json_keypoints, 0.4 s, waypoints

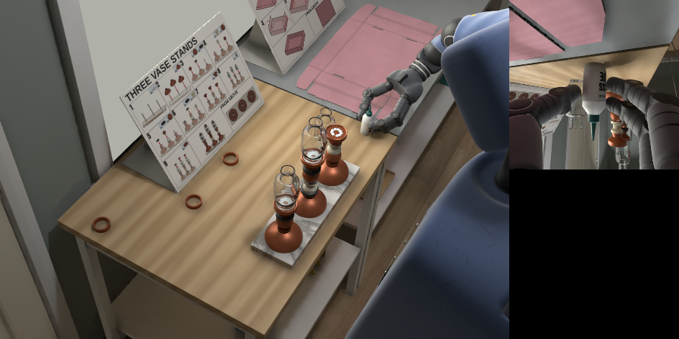R 663 -522 45, 9 87 -49, -99 11 2, 33, tips 0 -29 176, 15 26 178, -15 27 179. Base. Camera -178 660 1399, 50 -45 -74, -66 -75 1
{"arm": {"points": [652.9, -625.6, 103.8, 689.8, -524.7, 44.1, 637.0, -518.6, 45.4], "thumb": [0.0, -29.3, 176.4], "index": [15.2, 25.7, 177.8], "middle": [-15.2, 27.1, 178.6]}, "base": [0.0, 0.0, 0.000]}

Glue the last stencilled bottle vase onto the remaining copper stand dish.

{"arm": {"points": [657.9, -580.0, 169.6, 687.6, -501.7, 77.8, 630.8, -479.9, 101.0], "thumb": [0.0, -35.0, 176.3], "index": [15.2, 32.4, 177.8], "middle": [-15.2, 33.9, 178.5]}, "base": [0.0, 0.1, 0.000]}
